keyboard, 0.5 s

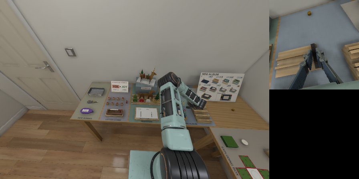R 474 746 566, 1 76 64, 100 0 -3, 15. Base. Camera 782, 0 71 71, 100 0 0

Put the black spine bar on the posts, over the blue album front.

> a15 r46 s17 x6
